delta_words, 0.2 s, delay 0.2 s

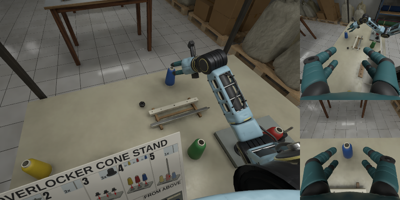R 146 438 552, -25 66 71, 94 0 33, 61, tips 19 -39 131, 19 38 131, -19 39 131, -19 -39 131. L -293 164 195, 67 49 55, 62 3 -78, 62, tips 19 39 131, 19 -39 131, -19 -39 131, -19 39 131. Base. Camera 602, 0 78 63, 100 0 0

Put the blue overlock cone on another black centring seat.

R left 25 down 19 away 33 tipaway 0 open 1t500500500i500500500m500500500r500500500 L right 0 tipaway 0 open 1t500500500i500499501m500499501r500501501 B500500500
